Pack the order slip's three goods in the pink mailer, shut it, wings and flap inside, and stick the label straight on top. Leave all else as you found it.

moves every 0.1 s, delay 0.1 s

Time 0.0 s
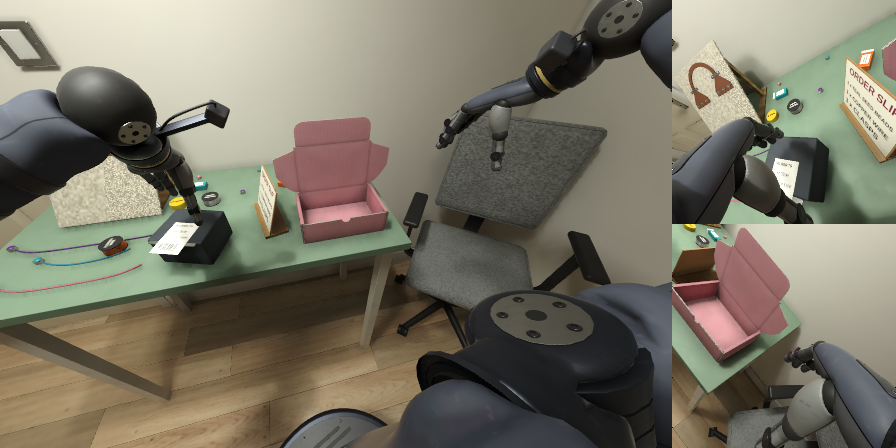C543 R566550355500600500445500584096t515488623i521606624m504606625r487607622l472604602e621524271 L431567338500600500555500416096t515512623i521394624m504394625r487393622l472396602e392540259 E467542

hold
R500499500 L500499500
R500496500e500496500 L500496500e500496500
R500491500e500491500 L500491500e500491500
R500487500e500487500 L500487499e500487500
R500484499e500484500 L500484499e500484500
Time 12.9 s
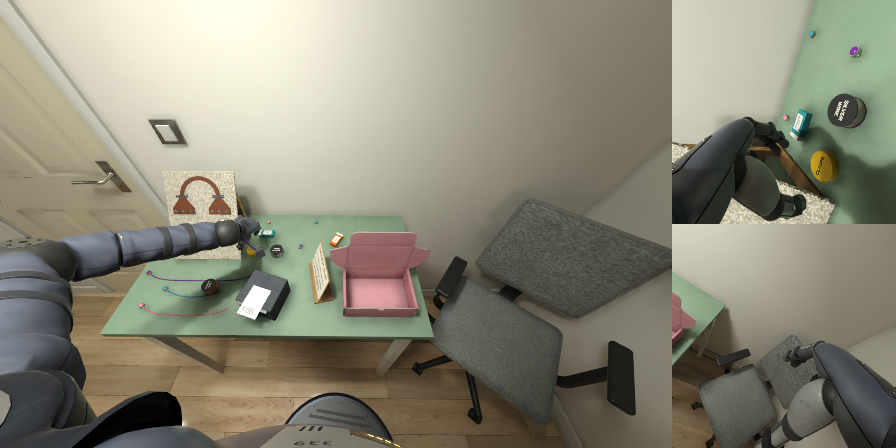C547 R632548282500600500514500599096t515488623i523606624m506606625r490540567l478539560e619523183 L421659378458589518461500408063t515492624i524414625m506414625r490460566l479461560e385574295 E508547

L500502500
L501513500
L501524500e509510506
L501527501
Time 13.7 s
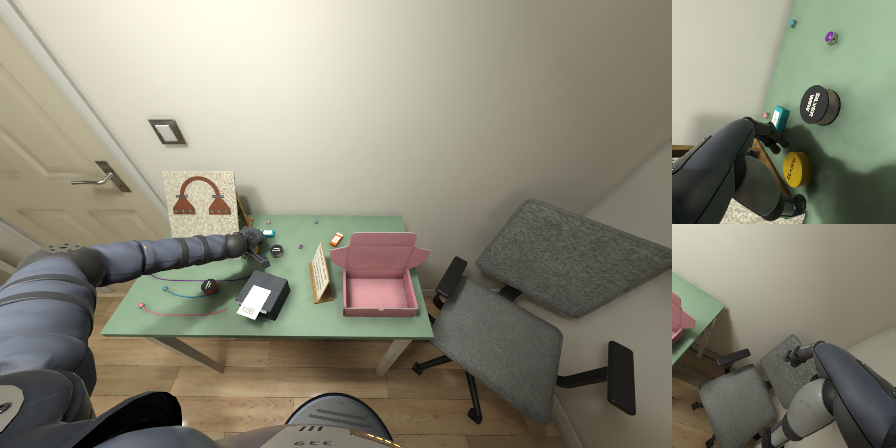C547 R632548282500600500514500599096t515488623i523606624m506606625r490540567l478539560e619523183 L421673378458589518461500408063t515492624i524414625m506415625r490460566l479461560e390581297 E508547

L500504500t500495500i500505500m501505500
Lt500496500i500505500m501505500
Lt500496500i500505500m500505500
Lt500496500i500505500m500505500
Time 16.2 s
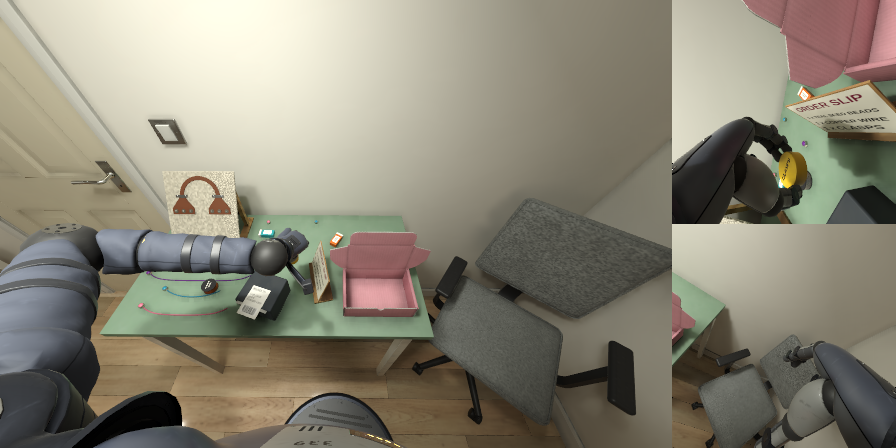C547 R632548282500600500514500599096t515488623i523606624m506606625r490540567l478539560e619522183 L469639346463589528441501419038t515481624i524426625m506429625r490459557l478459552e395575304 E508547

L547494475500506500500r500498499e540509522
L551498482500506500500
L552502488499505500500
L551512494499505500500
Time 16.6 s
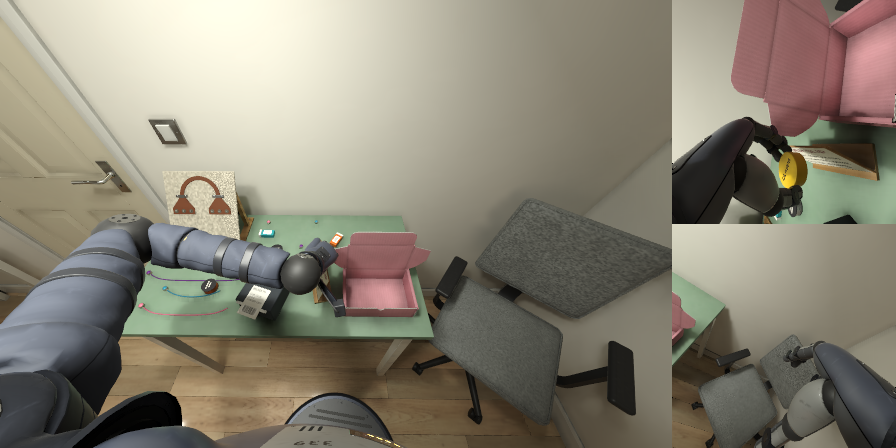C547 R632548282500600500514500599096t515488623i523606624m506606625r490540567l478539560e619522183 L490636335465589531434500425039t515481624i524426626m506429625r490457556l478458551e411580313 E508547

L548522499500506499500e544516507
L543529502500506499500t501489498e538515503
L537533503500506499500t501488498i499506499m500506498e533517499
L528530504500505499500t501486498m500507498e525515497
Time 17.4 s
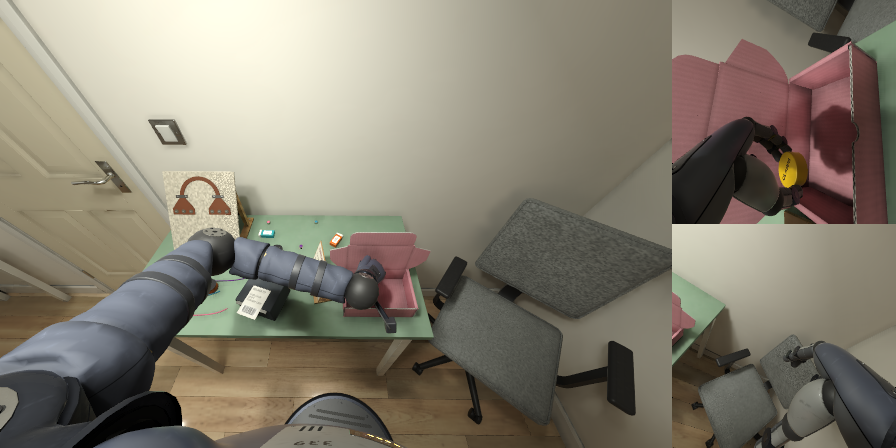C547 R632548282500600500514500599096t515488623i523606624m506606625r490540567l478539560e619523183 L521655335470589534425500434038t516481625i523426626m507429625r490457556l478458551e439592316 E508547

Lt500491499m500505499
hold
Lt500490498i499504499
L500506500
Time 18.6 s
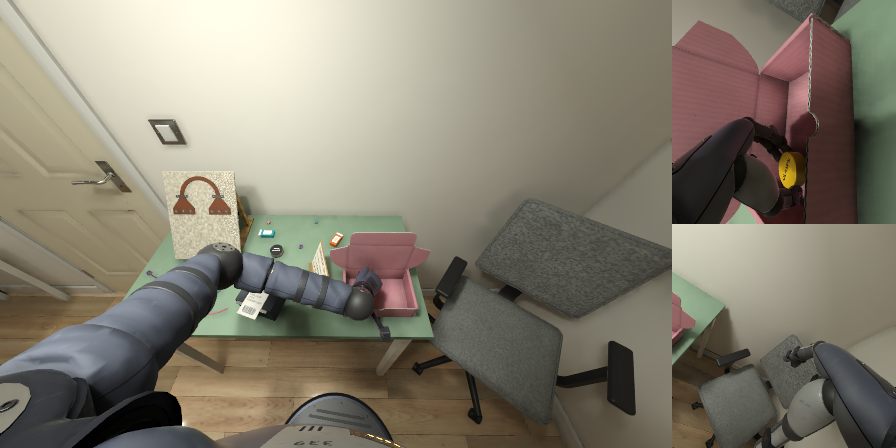C547 R632548282500600500514500599096t515488623i523606624m506606625r490540567l478539560e619523183 L521672335470589534425500434039t515481624i523426625m507429625r490457556l478458551e441599312 E508547

L500504500t500501500i500499500m500499500
Lt500502500i500498500m500498500
Lt500503500i500497500m500497500
Lt500503500i500496500m500496500
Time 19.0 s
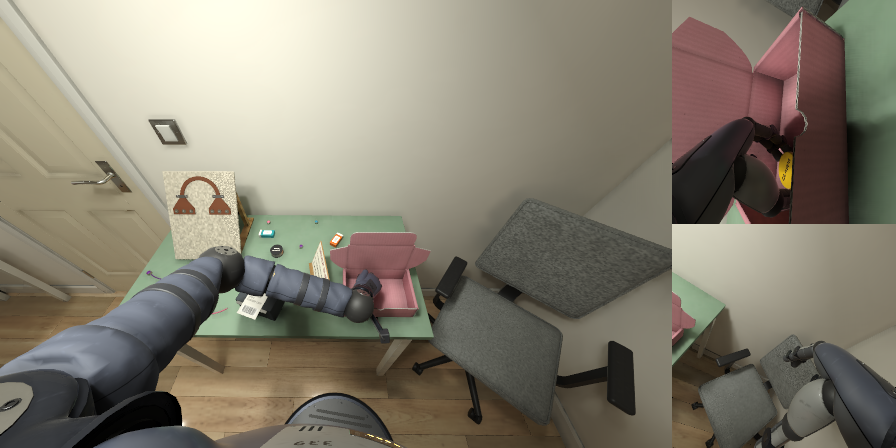C547 R632548282500600500514500599096t515488623i523606624m506606625r490540567l478539560e619523183 L521674335471589534424500434043t515483624i523424625m507427626r490457556l478458551e442600311 E508547

Lt500504500i500495500m500493500r500502502l500501502
Lr500503504l500501503
Lr500502506l501503504
Lr500501505l501501505
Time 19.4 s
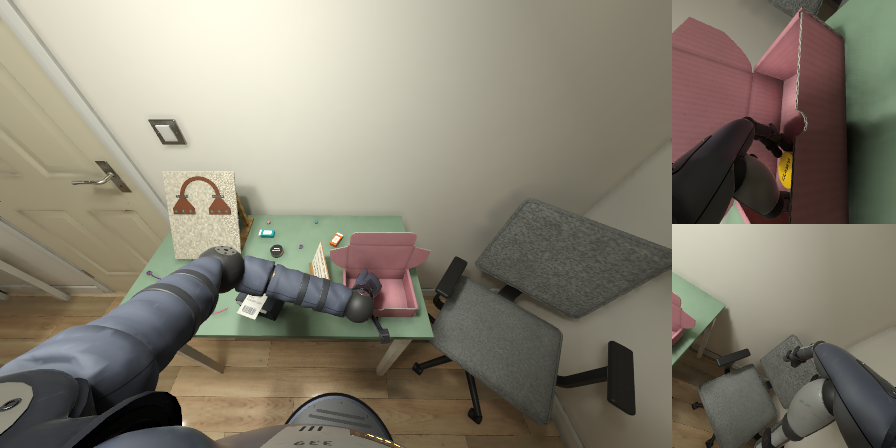C547 R632548282500600500514500599096t515488623i523606624m506606625r490540567l478539560e619523183 L521674335471589534424500434052t515487624i523420625m507420626r490459558l478459553e442600311 E508547

L499491500
L499478500t500498500i500501500m500502500r500500504l500500503
L500467500500499500500t500496500m499502499l500500502
L498460499t500492499i500504500m499504499r500499500l501500500e494482511
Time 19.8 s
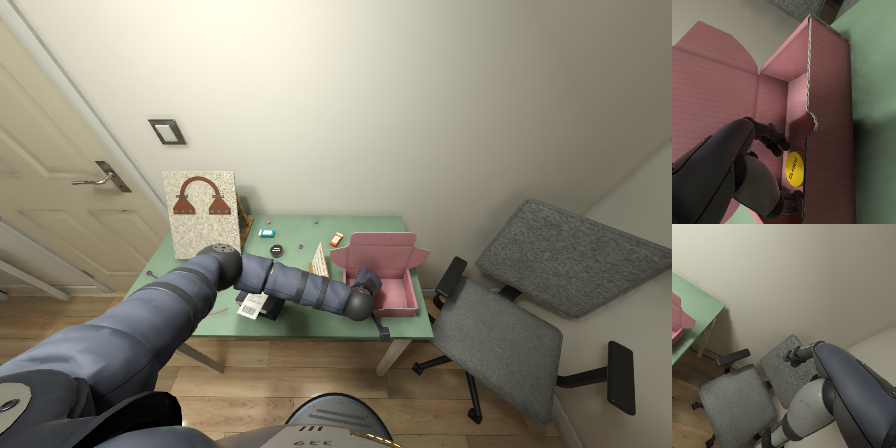C547 R632548282500600500514500599096t515488623i523606624m506606625r490540567l478539560e619523183 L521670335471589534424500435053t515487624i523419625m507420626r490460564l478461558e440599312 E508547

L489459495500496497500t499500500i500501500m500501500r500500501l501500501e486482509
L477460489500492494500t500502500m500499500e474487503
L466464488500490493500l500500501e465491498
L460468490500489492500e460492495
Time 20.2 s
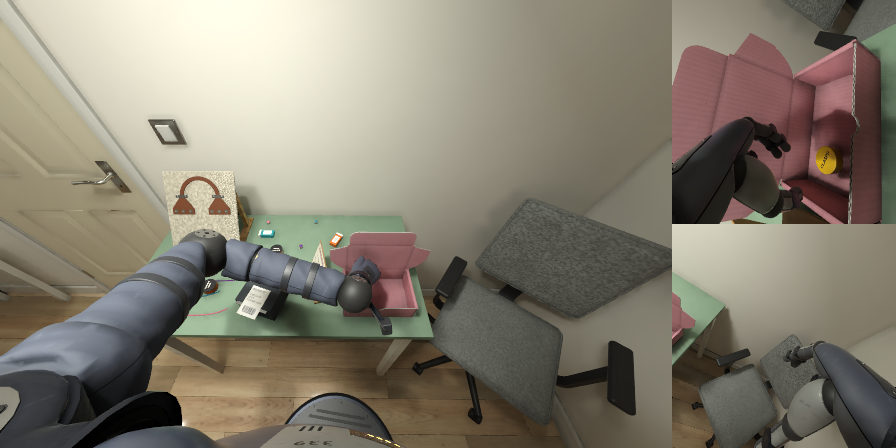C547 R632548282500600500514500599096t515488623i523606624m506606625r490540567l478539560e619523183 L514650332473591532430505428048t515484624i523421625m506421625r490460566l479461559e429591315 E508547

L456474497500489492500e456490492
L454479506500489493500e452487488
L454486515500489493500e451487483
L455492522499490493500e453485480
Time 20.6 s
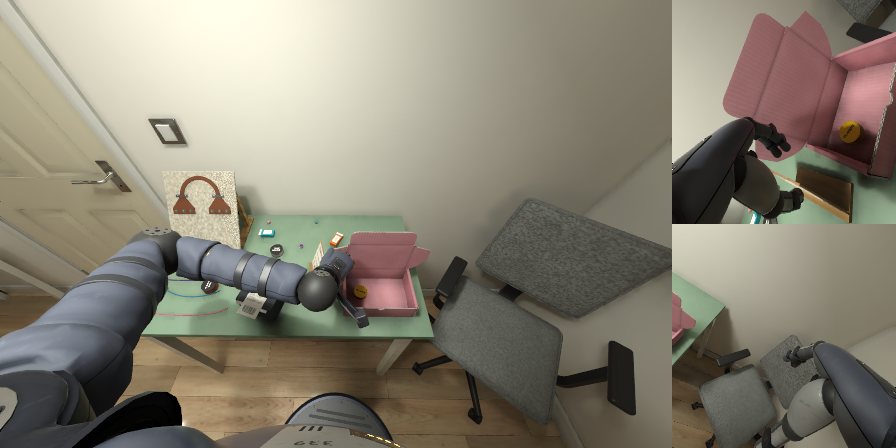C547 R632548282500600500514500599096t515488623i523606624m506606625r490540567l478539560e619522183 L498640331479593529442512419049t515485624i523421625m506421625r490460566l479461560e414587312 E508547

L456498527499490493500e458485479
L459501532500490493500e465486480
L462505535499491494500
L464507537499491494500
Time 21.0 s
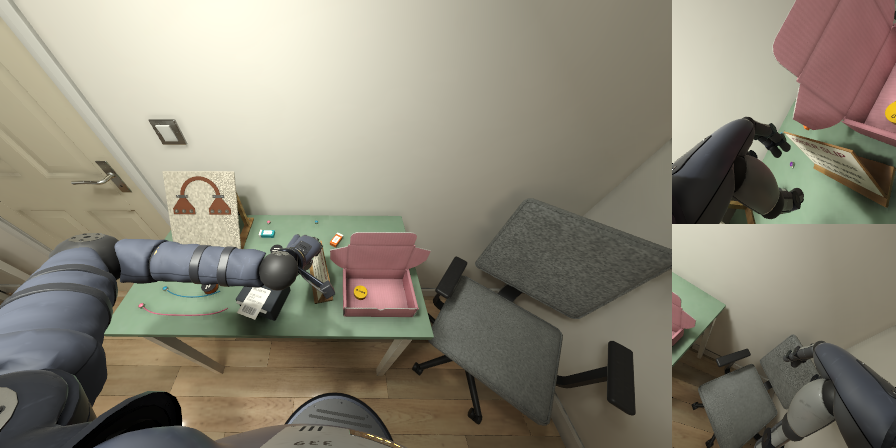C547 R632548282500600500514500599096t515488623i523606624m506606625r490540567l478539560e619523183 L479638343485596525457517411049t515485624i523421625m506421625r490460566l479461560e395581303 E508547

L465510538499491494500
L466511538499491495500
L467513538499492495500
L468514538499492495500e497497498
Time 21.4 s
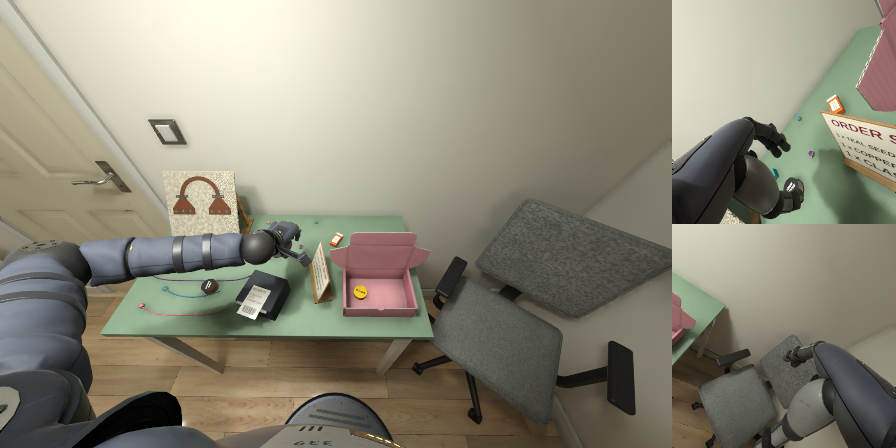C547 R632548282500600500514500599096t515488623i523606624m506606625r490540567l478539560e619523183 L463642360490597521471518406049t515485624i523421625m506421625r490460566l479461560e388578297 E508547

L468514538499492495500e500498501
L469514539499493496500e503501503
L469515538499493496500e505501505
L469515538499493496500
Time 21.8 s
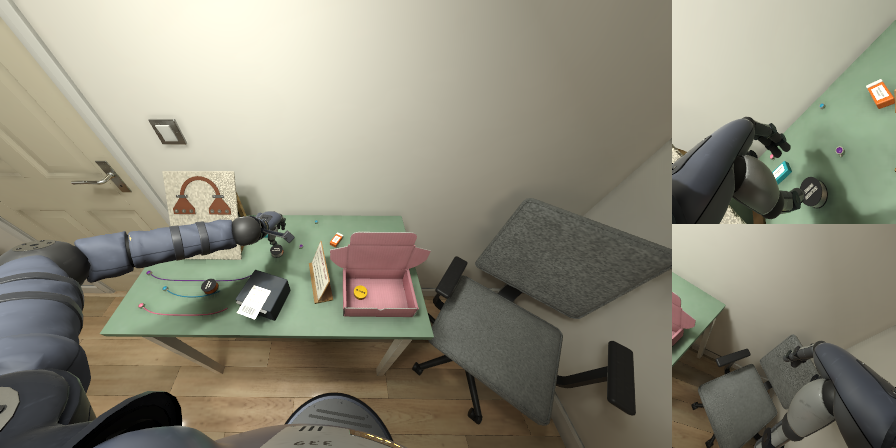C547 R632548282500600500514500599096t515488623i523606624m506606625r490540567l478539560e619523183 L449649377495598518484517403049t515485624i523421625m506421625r490460566l479461560e388577297 E508547

L469515537499494497500
L470515536498495497500
L474514532498495498500
L479511525499496498500
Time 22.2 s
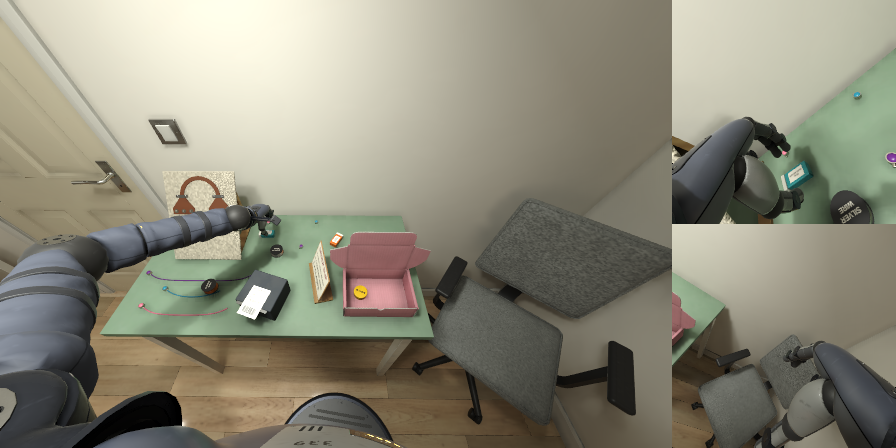C547 R632548282500600500514500599096t515488623i523606624m506606625r490540567l478539560e619523183 L436656393499599515494515401049t515485624i523421625m506421625r490460566l479461560e393579301 E508547

L487506515500498499500
L495502506
hold
hold
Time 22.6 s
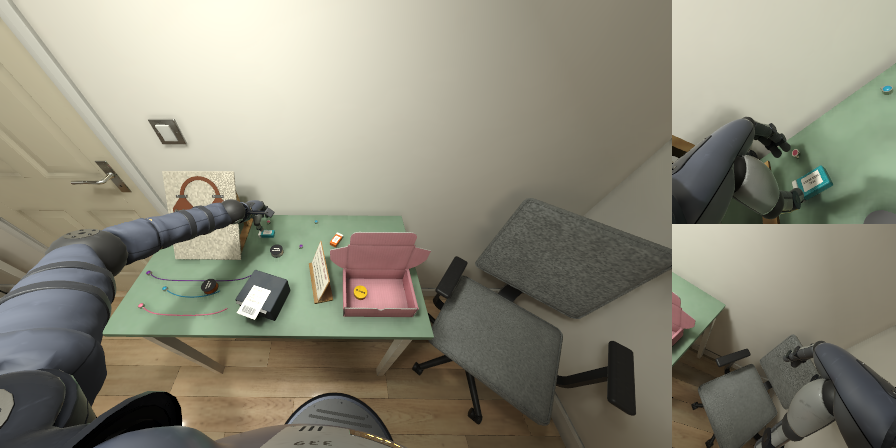C547 R632548282500600500514500599096t515488623i523606624m506606625r490540567l478539560e619523183 L430659401501599514498514401049t515485624i523421625m506421625r490460566l479461560e397580304 E508547

L500502499
L500512500
L500522500
L500527500
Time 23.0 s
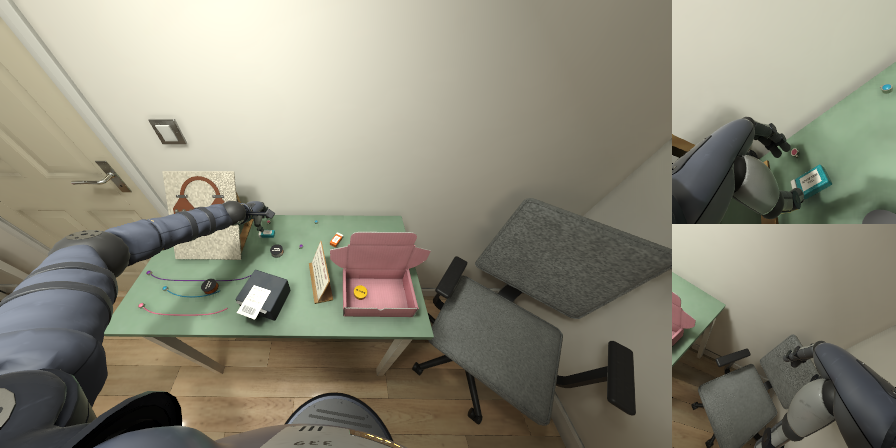C547 R632548282500600500514500599096t515488623i523606624m506606625r490540567l478539560e619523183 L430661401501599514498514401049t515485624i523421625m506421625r490460566l479461560e398581305 E508547

L501526500
L500522500
L500517500t500496500i500504500m500504500e510506503
L500510500t500495500i500505500e507503504
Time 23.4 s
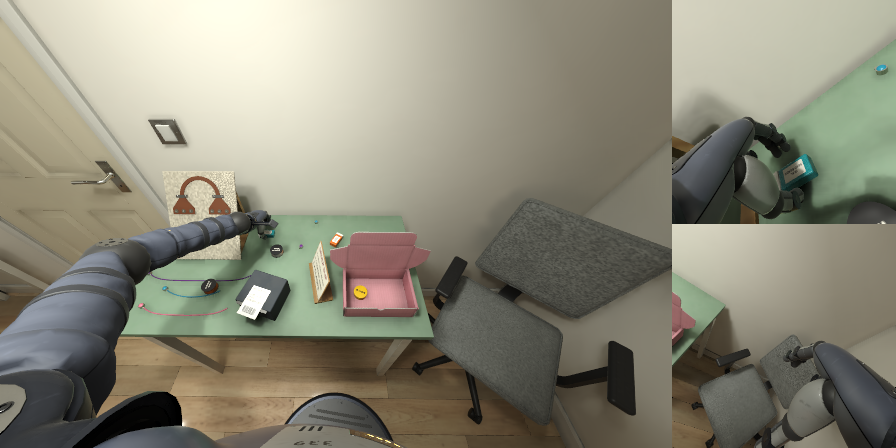C547 R632548282500600500514500599096t515488623i523606624m506606625r490540567l478539560e619523183 L430672400501599514498514401049t515485624i523421625m506421625r490460566l479461560e403587305 E508547

L500504500t500495500i500505500m500504500
Lt500496500i500505500m500504500
Lt500496500i500505500m500504500
Lt500496500i500505500m500504500
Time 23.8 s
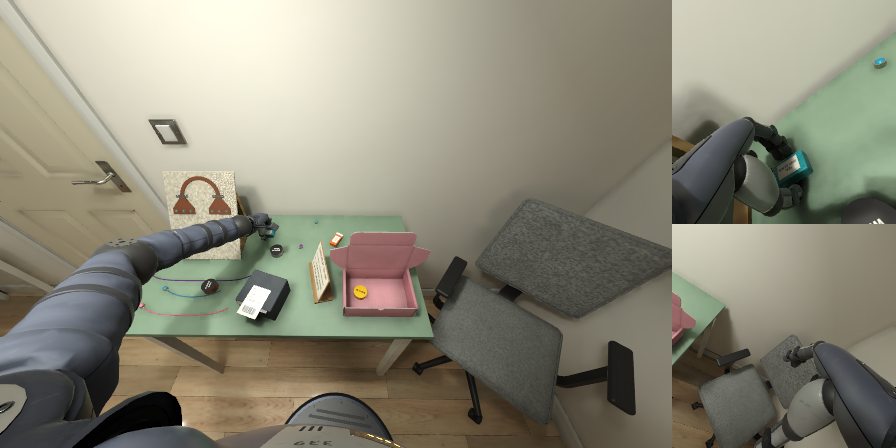C547 R632548282500600500514500599096t515488623i523606624m506606625r490540567l478539560e619523183 L430675401501599514498514401038t515480624i523428625m506427625r490460566l479461560e405588306 E508547

Lt500496500i500505500m500504500
Lt500496500i500505500m500504500
Lt500496500i500505500m500504500
Lt500495500i500503500m500504500
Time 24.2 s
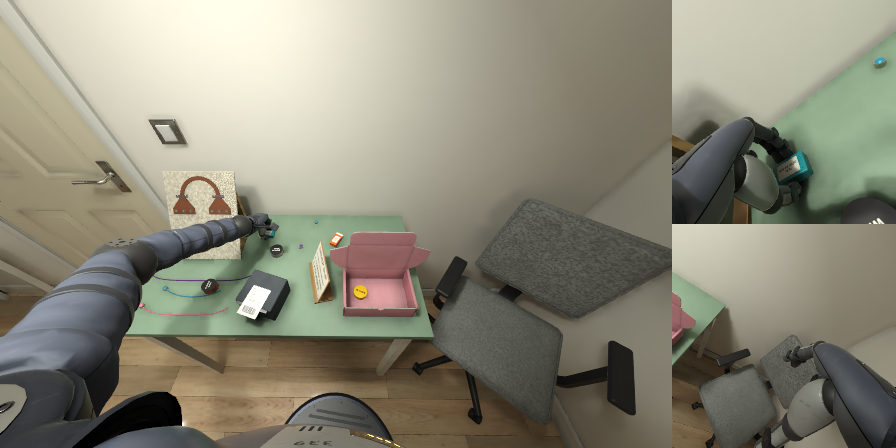C547 R632548282500600500514500599096t515488623i523606624m506606625r490540567l478539560e619523183 L430675400501599514498514401030t515477624i523433625m506431625r490460566l479461560e405588306 E508547

Lt500501500i500500499m500504500
L500500500t500496499i500503499m500501500
L500489500t501490498i499506499m500502499r500500498l500500498
L501477498500501500500t501484497i499508499m500505498r500500497
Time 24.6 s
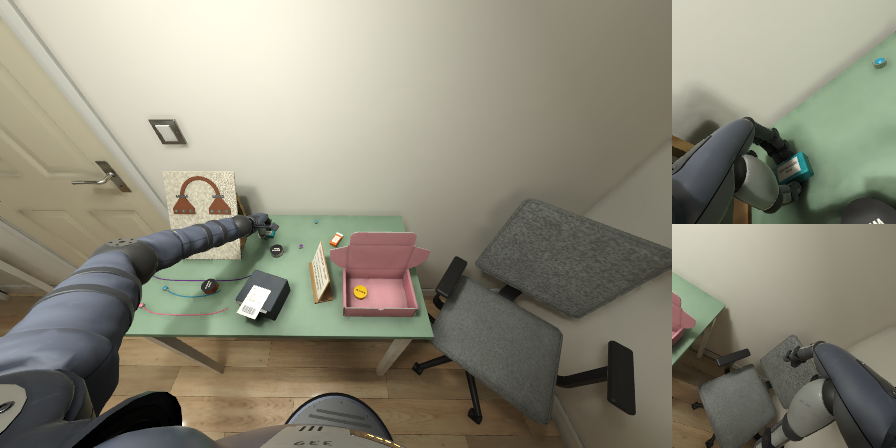C547 R632548282500600500514500599096t515488623i523606624m506606625r490540567l478539560e619523183 L430675400501599514498514401028t515477625i524434625m506434625r490460566l479461560e405588306 E508547

L510471488500502500500t501484496i499508498r500500497l501500497
L522471475500504501500t501484496i499509497m500507497r500500497
L528472468501505501500r500500497l501499498
L531475466501506501500r500500497l501500498
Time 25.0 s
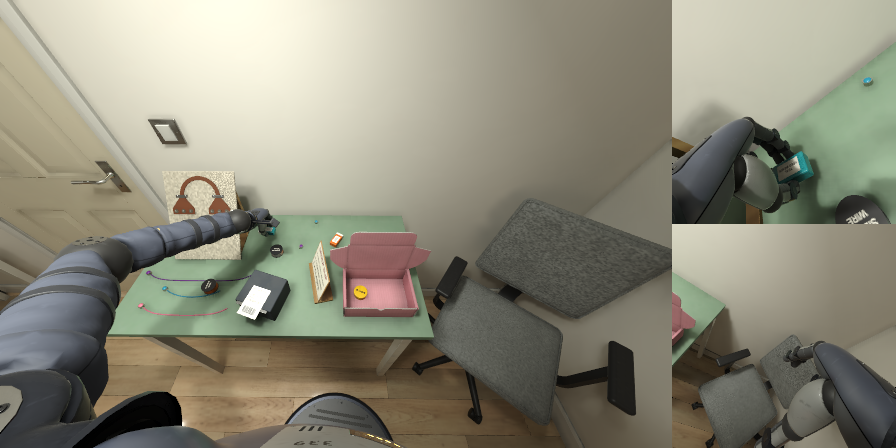C547 R632548282500600500514500599096t515488623i523606624m506606625r490540567l478539560e619522183 L437662393500599515493514401026t515475624i524435625m506434625r490460562l479461556e394582301 E508547

L532478465500506501500t502485496r500500497l500500498
L532478464500506500500e488490493
L532479463500507500500r500499497l500500498
L532479464499508501500
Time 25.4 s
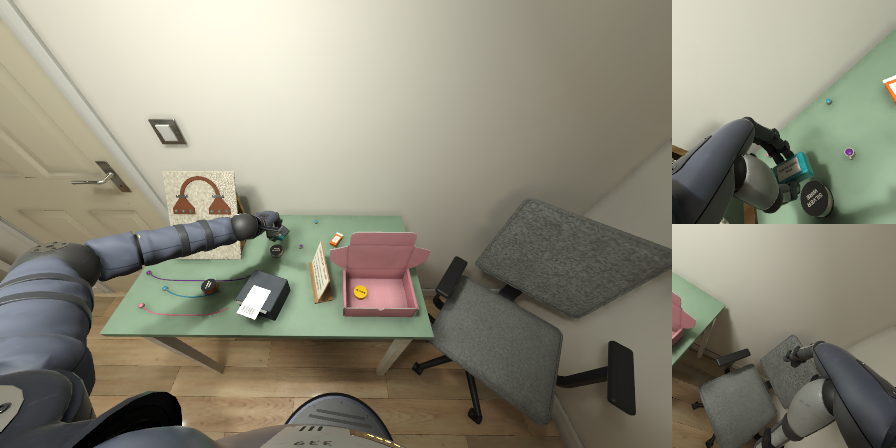C547 R632548282500600500514500599096t515488623i523606624m506606625r490540567l478539560e619522183 L450651377500599516484516403026t515475624i524436625m506434625r490460559l479460554e388578297 E508547

L532481464499508501500
L532481464500509500500t502484496i499508498r499499499l500499499
L533482463500509500500
L533483463499509500500e503497504
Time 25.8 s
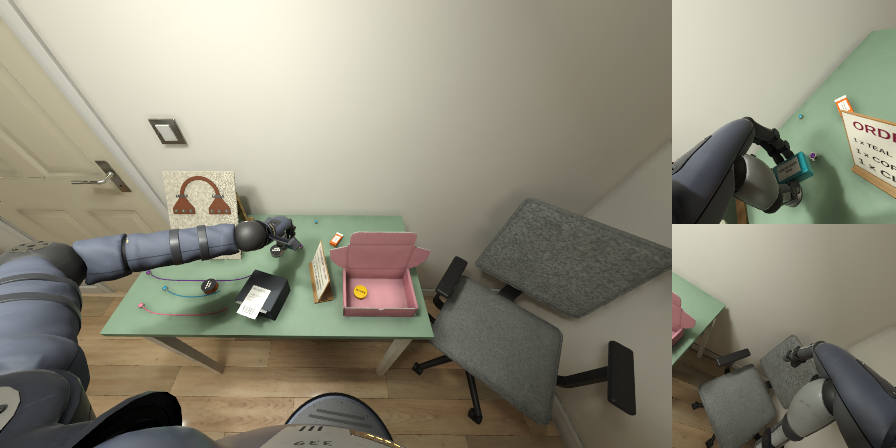C547 R632548282500600500514500599096t515488623i523606624m506606625r490540567l478539560e619522183 L463644363501599516473516405026t515475624i524436625m506434625r490459557l479460552e387577296 E508547

L534485464499510500500r500499499l500499499e506498507
L536487464499511500500e509502508
L537491465499511500500e512506510
L539494467500511500500e518508514
